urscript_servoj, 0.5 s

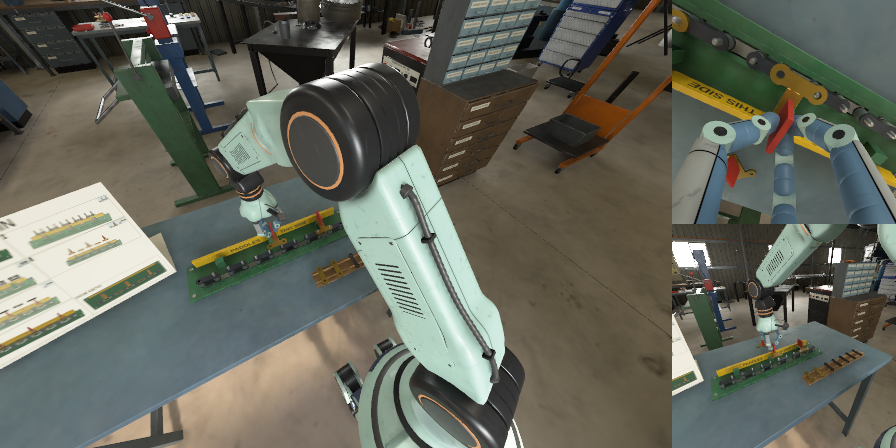R joints -19 28 90 -6 57 -64, 485 162 104, -4 -6 -100, 5 100 -6, 2, tips 0 -13 147, 6 4 145, -6 4 145. Torso joints 261. Base. Head -28 52. Camera 40 175 642, 54 -29 -79, -47 -88 0
servoj([-0.3360, 0.4831, 1.5701, -0.1065, 1.0029, -1.1215])
rq_move(251)
set_thumb([0.000, -0.013, 0.147])
set_index([0.006, 0.004, 0.145])
set_middle([-0.006, 0.004, 0.145])
set_torso([0.261])
set_base([0.000, 0.000, 0.0000])
set_head([-0.4892, 0.9069])

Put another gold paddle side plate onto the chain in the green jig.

servoj([-0.3469, 0.5191, 1.5542, -0.1045, 0.9782, -1.1404])
rq_move(255)
set_thumb([0.000, 0.001, 0.139])
set_index([-0.002, -0.008, 0.138])
set_middle([0.001, -0.006, 0.139])
